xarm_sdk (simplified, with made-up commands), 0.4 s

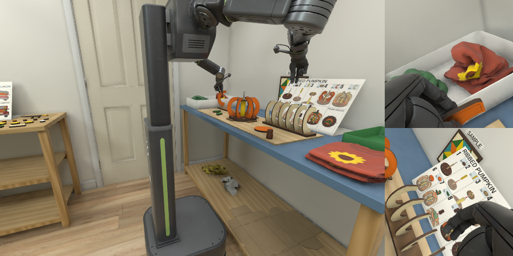R 487 -212 1062, 0 0 -100, 86 52 0, 44, tips 13 11 104, 20 68 105, 5 68 106, -9 34 55, -18 33 50. L 541 544 949, 34 1 -94, 1 -100 0, 0, tips 13 -32 104, 21 -44 105, 6 -44 105, -8 -34 52, -17 -33 47. Base. Camera -237 -845 1088, 33 90 -28, 94 -35 -1
right.set_servo_cartesian([487.2, -211.6, 1062.1, -179.9, 0.0, 121.2])
right.set_gripper_position(467)
right.move_thumb(12.6, 11.0, 104.4)
right.move_index(20.1, 67.7, 105.3)
right.move_middle(4.9, 68.0, 105.5)
right.move_ring(-8.6, 33.6, 55.4)
right.move_little(-18.3, 32.5, 50.5)
left.set_servo_cartesian([540.9, 544.4, 949.5, -179.7, -19.7, 0.3])
left.set_gripper_position(0)
left.move_thumb(12.9, -31.8, 103.7)
left.move_index(20.7, -43.6, 105.3)
left.move_middle(5.6, -44.4, 104.5)
left.move_ring(-8.0, -33.7, 51.8)
left.move_little(-17.4, -33.2, 46.8)
base.move(0.0, 0.0, 0.0)

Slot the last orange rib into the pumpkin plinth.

right.set_servo_cartesian([487.2, -211.9, 1062.2, -179.9, 0.0, 121.2])
right.set_gripper_position(468)
right.move_thumb(12.5, 11.1, 104.4)
right.move_index(20.0, 67.7, 105.0)
right.move_middle(4.9, 67.9, 105.5)
right.move_ring(-8.7, 34.4, 54.7)
right.move_little(-18.1, 32.5, 50.5)
left.set_servo_cartesian([529.4, 487.0, 998.0, -179.3, -20.7, -16.0])
left.move_thumb(18.5, -65.9, 82.5)
left.move_index(14.1, -24.0, 94.6)
left.move_middle(3.6, -28.0, 94.2)
left.move_ring(-8.0, -33.7, 49.5)
left.move_little(-17.4, -33.2, 44.2)
base.move(0.0, 0.1, 0.0)
